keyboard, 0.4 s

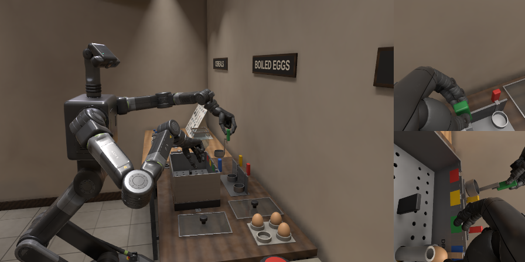R -4 434 1161, 44 89 -10, 38 -9 92, 53, tips 15 13 125, 24 80 125, 6 82 125, -10 40 61, -22 39 57. L 147 347 1343, 4 88 -47, -99 -3 -14, 9, tips 15 -35 124, 24 -60 125, 6 -60 125, -10 -42 57, -22 -41 51. Base. Camera 1368, -1 24 97, 100 2 0

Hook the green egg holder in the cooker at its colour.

R> d35 r9 s49 q3 x1 index -1 1 0 ring 0 1 2 little 1 0 2 L> a54 r17 s61 j2 x9 ring -1 -1 -1
